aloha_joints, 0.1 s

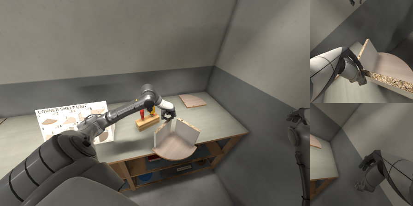R joints 36 23 -12 121 4 -92 21, 691 -252 360, 42 -13 -90, 91 9 41, 48, tips 13 19 134, 25 83 135, 7 83 136, -11 84 131. L joints 20 50 -15 126 65 -76 -4, 555 255 204, 4 -4 -100, -62 78 -6, 0, tips 18 -39 122, 19 -62 124, 7 -49 68, -11 -46 60. Torso joints 826. Base. Head 36 39. Camera 125 51 716, 63 45 -63, 58 -81 0
[0.342, 0.879, -0.265, 2.206, 1.140, -1.323, -0.072, 0.00, 0.018, -0.039, 0.122, 0.019, -0.062, 0.124, 0.007, -0.049, 0.068, -0.011, -0.046, 0.060, 0.625, 0.394, -0.216, 2.107, 0.076, -1.610, 0.359, 0.47, 0.013, 0.019, 0.134, 0.025, 0.083, 0.135, 0.007, 0.083, 0.136, -0.011, 0.084, 0.131, 0.826, 0.000, 0.000, 0.000, 0.621, 0.676]

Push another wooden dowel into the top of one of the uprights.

[0.341, 0.879, -0.264, 2.206, 1.140, -1.323, -0.072, 0.06, 0.017, -0.034, 0.122, 0.018, -0.068, 0.124, 0.007, -0.047, 0.073, -0.011, -0.045, 0.064, 0.626, 0.394, -0.217, 2.107, 0.076, -1.610, 0.359, 0.47, 0.013, 0.019, 0.134, 0.025, 0.083, 0.135, 0.007, 0.083, 0.136, -0.011, 0.083, 0.131, 0.826, 0.000, 0.000, 0.000, 0.619, 0.676]
